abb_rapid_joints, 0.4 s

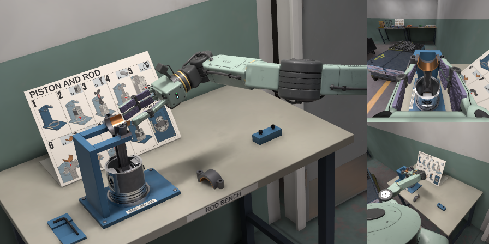R joints -65 108 101 94 148 87 -102, 838 392 1006, 41 88 -26, 91 -42 1, 55. Torso joints 611. Base. Camera -101 1444 1711, 52 -71 -47, -83 -54 -11
MoveAbsJ [-65.1,107.9,101.3,94.0,147.8,87.2,-102.1], vmax, fine, tool0;
g_MoveTo 54.6;
Set_torso [610.7];
Set_base [0.0,0.0,0.0];

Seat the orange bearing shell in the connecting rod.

MoveAbsJ [-64.9,107.8,101.5,93.3,147.8,86.7,-101.5], vmax, fine, tool0;
g_MoveTo 41.9;
